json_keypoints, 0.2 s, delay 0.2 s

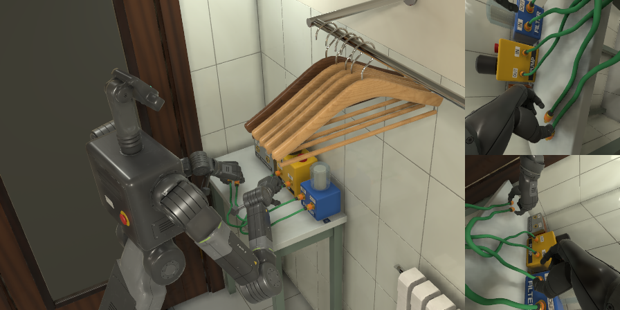R 464 -23 909, 60 0 -80, 44 84 33, 19, tips 15 23 124, 15 71 125, 6 44 74, -10 40 66, -21 39 60. L 459 236 836, 37 44 -82, -77 64 0, 23, tips 15 -21 125, 15 -73 126, 6 -43 74, -10 -40 66, -21 -39 59. Base. Camera -485 -1259 2163, 45 70 -56, 80 -59 -10
{"right": {"points": [392.2, -22.6, 1005.3, 455.2, -39.1, 902.6, 472.5, -6.1, 915.5], "thumb": [15.2, 23.0, 124.2], "index": [15.0, 71.0, 125.4], "middle": [6.4, 43.7, 74.1], "ring": [-9.6, 40.3, 65.7], "little": [-21.0, 38.8, 59.9]}, "left": {"points": [415.2, 183.4, 933.9, 442.9, 250.2, 835.7, 475.7, 222.7, 835.6], "thumb": [15.2, -20.5, 125.0], "index": [14.8, -73.4, 125.7], "middle": [6.5, -43.2, 73.8], "ring": [-10.0, -40.5, 65.8], "little": [-21.5, -39.1, 59.1]}, "base": [0.0, 0.0, 0.000]}

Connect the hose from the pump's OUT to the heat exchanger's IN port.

{"right": {"points": [392.1, -22.7, 1005.4, 455.0, -39.2, 902.6, 472.4, -6.3, 915.5], "index": [15.0, 71.4, 125.1], "middle": [6.4, 44.0, 73.7], "ring": [-9.7, 40.1, 65.3], "little": [-20.7, 38.7, 59.9]}, "left": {"points": [425.3, 178.9, 932.3, 456.6, 242.4, 834.1, 481.2, 222.2, 834.0], "thumb": [15.1, -28.3, 124.0], "index": [14.8, -66.4, 125.7], "middle": [6.4, -43.2, 73.8], "ring": [-10.0, -40.6, 65.8], "little": [-20.9, -39.5, 58.3]}, "base": [0.1, 0.0, 0.000]}
